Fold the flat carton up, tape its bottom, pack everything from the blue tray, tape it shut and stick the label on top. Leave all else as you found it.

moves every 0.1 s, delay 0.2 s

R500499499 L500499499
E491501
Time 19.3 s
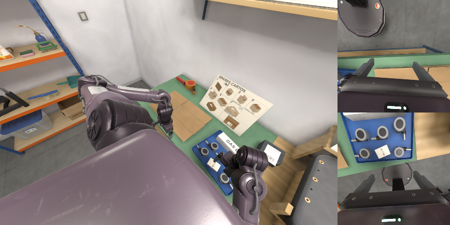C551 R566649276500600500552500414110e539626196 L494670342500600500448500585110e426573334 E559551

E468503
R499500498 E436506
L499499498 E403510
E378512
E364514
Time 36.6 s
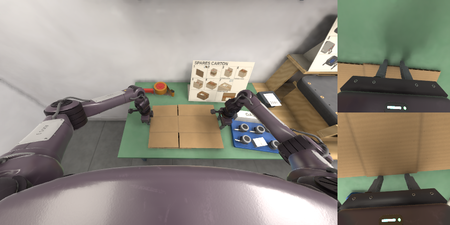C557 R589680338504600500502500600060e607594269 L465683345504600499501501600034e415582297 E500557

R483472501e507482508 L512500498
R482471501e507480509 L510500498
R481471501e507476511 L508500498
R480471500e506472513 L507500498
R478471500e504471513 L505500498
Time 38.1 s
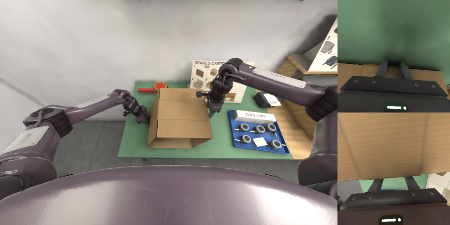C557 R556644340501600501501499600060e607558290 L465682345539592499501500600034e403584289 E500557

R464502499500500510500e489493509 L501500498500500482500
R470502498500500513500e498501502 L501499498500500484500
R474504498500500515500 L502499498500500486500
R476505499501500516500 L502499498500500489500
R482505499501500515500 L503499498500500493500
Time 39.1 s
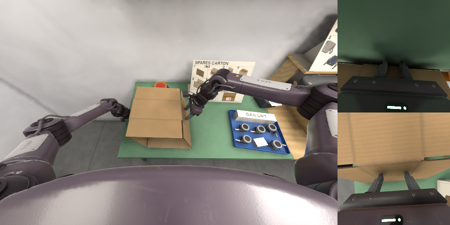C557 R525648339462592500501500600060e605560291 L465680344578563499501500600034e401589283 E500557

hold
hold
R508497498500500507500 L499499499500500503500
R517494498500500516500 L497499499500500507500
R525494497500500520500 L493500498500500511500
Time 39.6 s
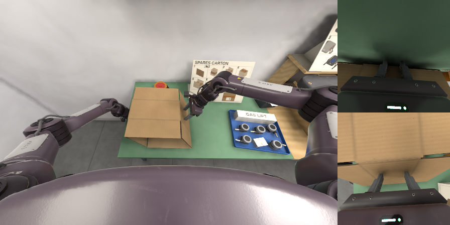C557 R524648339458591501501500600060e606561290 L465680344578563499501500600034e401589283 E500557

R528494498500500522500 L489500498500500514500
R528496498500500523500 L485501499500500514500
R526497498500501523500e511506481 L482500500500499512500
R520499499500501521500 L481499499500500507500
R513500499501500517500 L483498499500500501500
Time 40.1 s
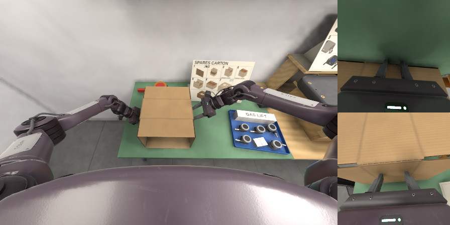C557 R537646339428569500501500600060e618564275 L460681344563578499502500600034e398586283 E500557

R505500498501500510500 L489498499
L496499499
R499499499
hold
hold
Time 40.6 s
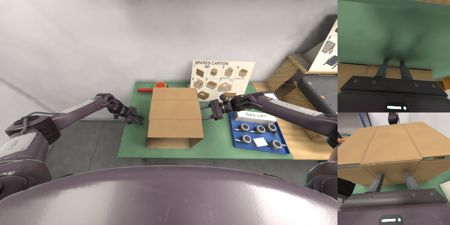C557 R544646338413549502502500600060e620567271 L453681344558581499501501600034e396584283 E500557

hold
R499499498
hold
R499499498 L501499498
hold
hold
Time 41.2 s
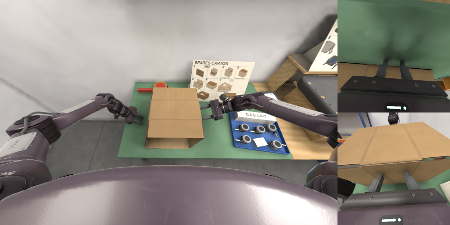C557 R544646338413549502502500600060e620567271 L454680344558581499501500600034e396584283 E500557

hold
R500499498500500505500 L500491503507501493510
R500499497500500511500 L500482506515502486526
R499499497500500513500 L500475506525503483500
R498499498500500513500 L503469505533505483540
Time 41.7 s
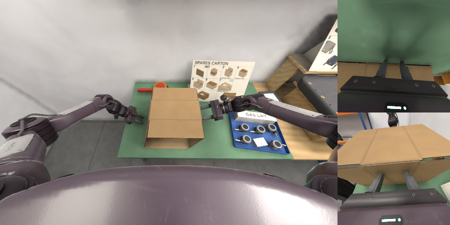C557 R544646338410544501502500600060e620568270 L454678345564577504502493600034e394584281 E500557

R498499498500500513500 L504467503539506485539
R499500498500501512500 L505467501542508485540
R498500499500501509500 L505469497543512485500
R497500500500500507500 L506471493543515486522
R496500500500500505500 L507475489541518487500
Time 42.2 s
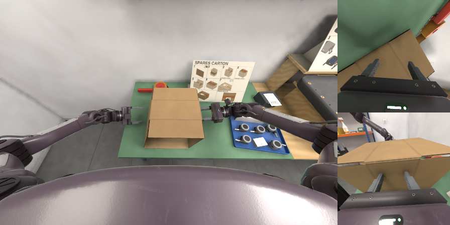C557 R543646337402522502502500600060e618576271 L456661348585539534503431573090e383585263 E500557

R494500499500500503500 L507481486538520489500
R492499499 L508488486532522492500
R489499499 L508493487525522495500
R487499499 L507496492515517498500
R487499499 L506499495507511499500
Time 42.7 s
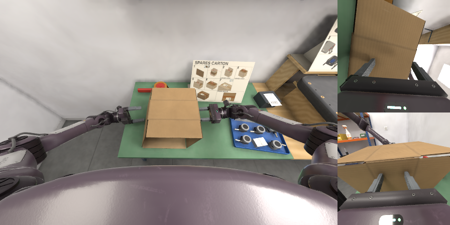C557 R540646338401515502502501600060e616579271 L460651342599502512501401510105e388589268 E500557

R487500499 L507499497503506499500
R489500499 L508500498
R491500499 L508500498
R493500499 L508500498
R494500498
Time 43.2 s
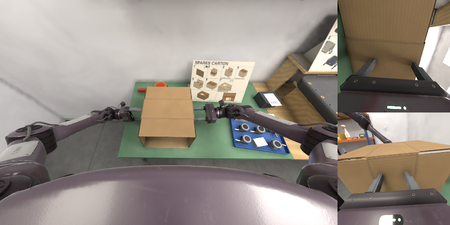C557 R534646338401515502502500600060e615581271 L462651340600500498500400499104e394588277 E500557

L507500498499500500500
hold
hold
R495494499 L508494498498500500500
R495487499498500500500 L508487499497500500500
R494480501494500501500 L507481500493500500500
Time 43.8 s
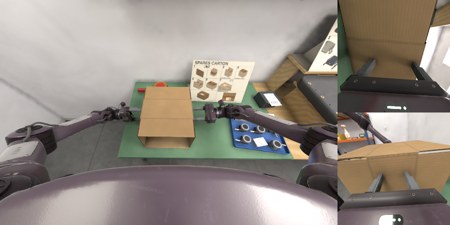C557 R534646338401515502502501600060e614581271 L462651340600500498500400499104e393588276 E500557

R493477503489499501500 L506478501488500501500
R493475506484499502500 L506475502483500501500
R493473508480500503500 L506473504479500500500
R492473510476501503500 L506472505475500500500
R492474511474501503500 L505472506473500500500
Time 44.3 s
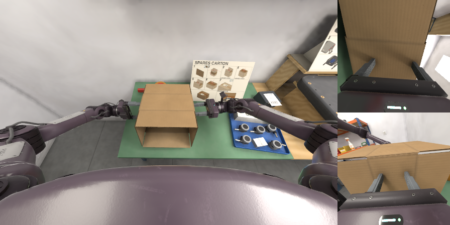C557 R534635341401513499502521598060e616578271 L462640341600500499500402520104e388584274 E500557

R492477511472501504500 L505476505471501500500
R492482511470501503500 L505480505469501501500
R493490511468501503500 L506486505468500501500
R493496510468502503500 L506492505468500500500
R492503508469502502500 L505500504468501500500
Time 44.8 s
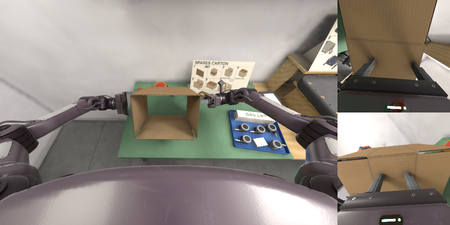C557 R533624347400505496501568573060e613579275 L461628345600500499500426567104e386580273 E500557

R492509506471502501500 L505505503470501500500
R492515505473502501500 L505510502472501500500
R493518504475502501500 L506513501474501500500
R493520502478501500500 L506516500478501500500
R493521501482500500500 L506518499482500500500
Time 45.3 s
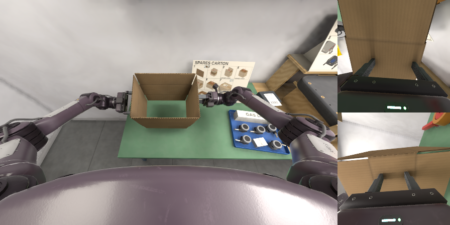C557 R532629352400500499500597525060e605584280 L460631348600499500500474596105e389582276 E500557

R494518500488500500500 L506516499487500500500
R494514499492500499500 L507514498491501500500
R494511499 L507510498
R494508498 L507507498
R495504498500500500500 L507504498
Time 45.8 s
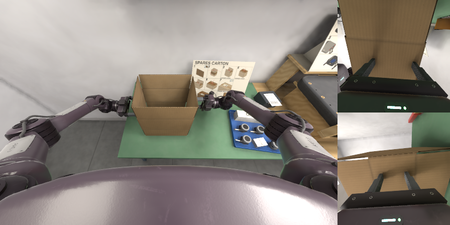C557 R532639353400500500500600500060e597587286 L460640349600500500500499600105e395585280 E500557

hold
hold
R504496498 L495493498
R513490498501500499460 L483484498501501502506
R524482497506499496460 L476469500508503509500
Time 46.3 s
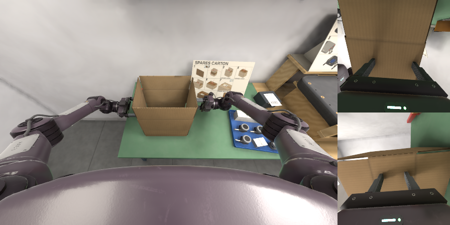C557 R532641354400500500500600500059e596588287 L460641349600499500500499600105e397586282 E500557

R526477494513496493460 L478456499516506516500
R520476492518494491460 L484449500521508521500
R512478491522493488460 L490449501523508524500
R509480492524492487500e520468494 L492450502524509525500
R509481492524492487500 L493451502524510525500
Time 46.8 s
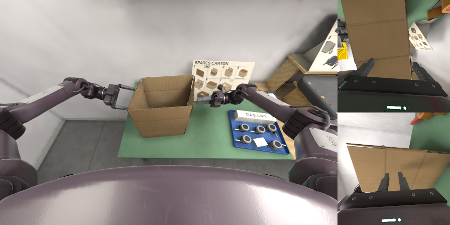C557 R542630352401512495511597522020e606578284 L449620350596526494513475596110e385567278 E500557

R509481493524492487500 L497455503524511524500
R509481494523492487500 L503463503523514523500e507461507
R508480494523492487500 L512475503521517523500e515463515
R508480495524492487500 L519485503520519522500
R505482497523491487500 L524491502519520522500
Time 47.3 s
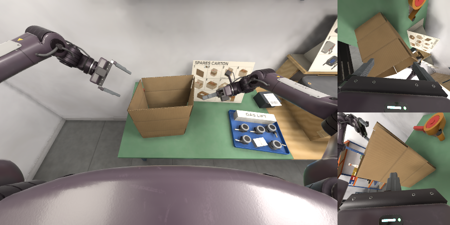C557 R547620349409540493526571565000e617562278 L448597352573568497550449570110e381542276 E500557

R501484499522489488500 L525494502518521522500
R495488501521487488500 L524495502518521521500
R490491504521485487500 L524496503518521521500
R486493505519484487500 L523502503516520523500
R485494506517485489500 L522510503514517524500
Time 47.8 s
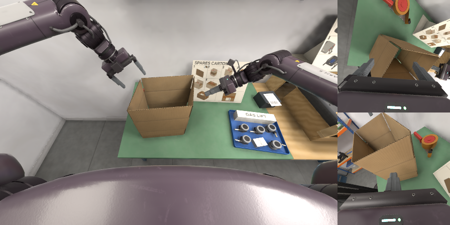C557 R547612348422563498522530593000e620551274 L461594354538592505589462525110e392527285 E500557

R487496506514487491500 L516522501508510523500
R491497504511490493500 L510529499503504519500
R495498502506494496500 L504521499501501511500
hold
hold
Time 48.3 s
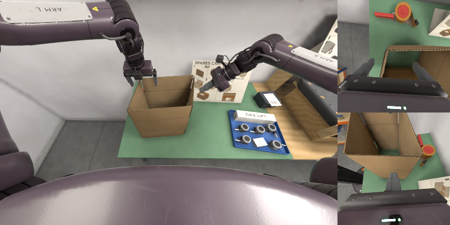C557 R541610352435576500500501600000e615545280 L470604355501599515600499499110e412519296 E500557

hold
hold
R499500499
R490497502501498499500 L505500497500497500500
R474492508501493499500e478491524 L512499492500492500500e512498504
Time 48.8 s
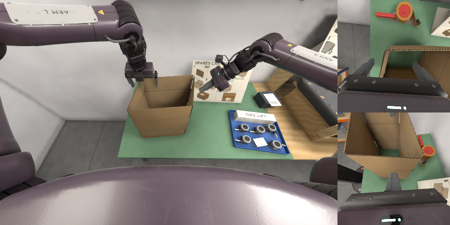C557 R541610352435576499500501600000e615545281 L470604355500599516600500499110e414519297 E500557

R465493508500492499500e473491528 L518501491500491500500e518498507
R465499502e481498520 L522505496
R470506497 L524509500
R473511495 L524512501
R475516495 L520512500
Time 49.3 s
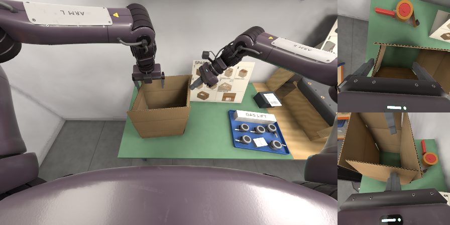C557 R527608355437577494492500600000e607542289 L479605353498599515600501510110e420518299 E500557

R476520496 L513511501
R480522496 L508509501
R483523496 L506509500
R488523496500500500500 L508511500
R492522497 L511516500
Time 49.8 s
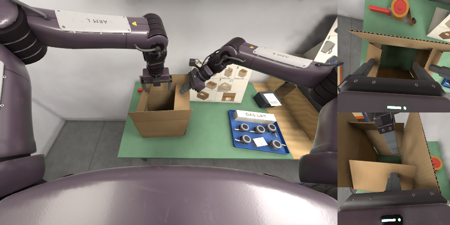C557 R515616354436577495491500600000e602547294 L486610354497599516600502509110e428521303 E500557

R496518498 L511520500
L510523500
L507523500
L503521499
L501515499
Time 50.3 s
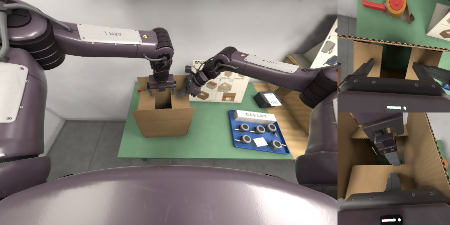C557 R512623353436577494491500600000e600550296 L491620354498599515600501509110e433526306 E500557

L500507499
hold
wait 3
R501500499
hold
hold
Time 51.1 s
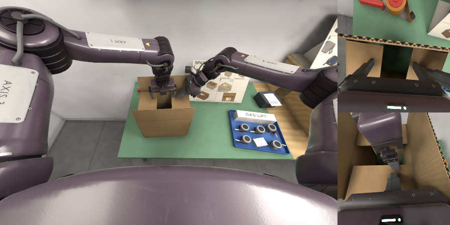C557 R513623353436577495491500600000e600551296 L492625354498599516600500509110e434530307 E500557

hold
R510495496
R522489490500502500500
R531483482500503500500 L500501499500500500500
R537481474500503500500e532490470
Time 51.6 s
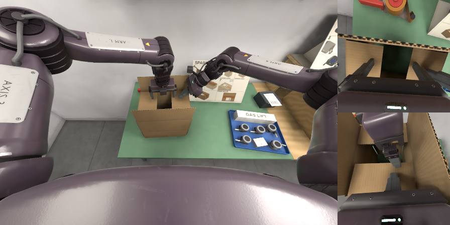C557 R516622352436577495492500600000e602550294 L492625354498599515600500509110e434530307 E500557

R536481464500504500500
R531483455500504500500
R522485449500505500500
R513485447500507500500
R504485445499508500500
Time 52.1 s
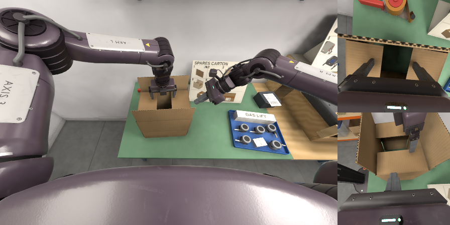C557 R534613333436577501500499600000e620548274 L492626354498599515600500509110e434530307 E500557

R493485448499509500500
R472488465499507500500
R453492484499504500500
R450495497500503500500e488493541
R457496501500502500500
